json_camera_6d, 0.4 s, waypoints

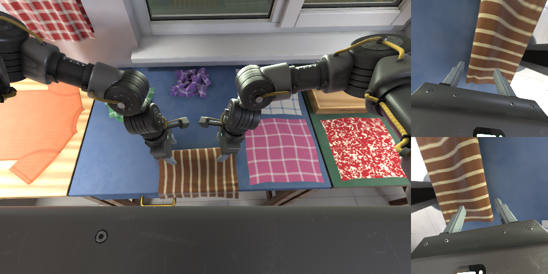R 49 40 689, -21 46 86, -7 -88 46, 66. L -111 49 685, 21 45 87, 6 88 -47, 66. Base. Head 0 62. Camera 1474, 0 -47 -88
{"right": {"position": [0.049, 0.040, 0.689], "rotation": [-0.974, -0.042, -0.221, -0.067, -0.885, 0.461], "gripper": 0.066}, "left": {"position": [-0.111, 0.049, 0.685], "rotation": [0.976, -0.153, -0.157, 0.063, 0.880, -0.471], "gripper": 0.066}, "base": [0.000, 0.000, 0.000], "head": [-0.001, 1.081]}

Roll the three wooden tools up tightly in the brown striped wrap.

{"right": {"position": [0.046, 0.043, 0.695], "rotation": [-0.986, -0.014, -0.168, -0.067, -0.883, 0.465], "gripper": 0.066}, "left": {"position": [-0.108, 0.052, 0.690], "rotation": [0.987, -0.125, -0.104, 0.063, 0.882, -0.467], "gripper": 0.066}, "base": [0.000, 0.000, 0.000], "head": [-0.004, 1.082]}
